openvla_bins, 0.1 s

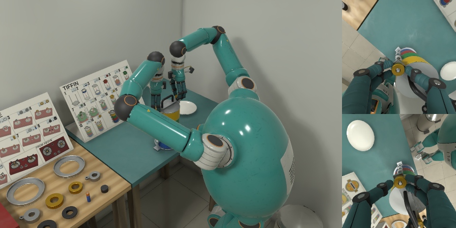R 30 -90 1611, 0 82 58, 47 51 -72, 25, tips 0 -20 145, 12 21 147, -12 21 146. L -64 -29 1527, -1 82 57, 5 -57 82, 24, tips 0 21 145, 12 -21 146, -12 -20 146. Base. Camera 1945, 0 -82 -57

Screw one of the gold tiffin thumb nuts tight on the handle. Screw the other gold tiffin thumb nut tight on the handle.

128 128 128 128 96 105 50 128 128 128 128 128 128 128 128 128 128 128 128 128 97 105 48 128 128 128 128 128 128 128 128 128 128 128 128
